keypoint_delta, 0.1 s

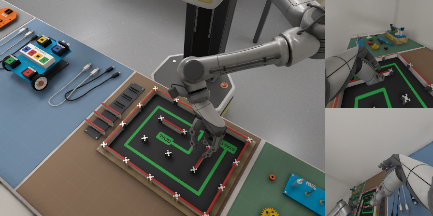R -375 396 753, 71 19 -68, -70 10 -71, 104, tips 9 -10 133, 25 112 135, 7 113 135, -11 113 131. L 96 678 311, -26 85 -46, -82 7 57, 7, tips 16 -34 134, 17 -67 135, 7 -48 78, -11 -43 71. Base. Camera 739, -2 82 56, 100 2 0

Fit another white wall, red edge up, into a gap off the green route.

R500500500 L482486509488501516491500505t500500500i500500500m500500502r500500500 B500500500
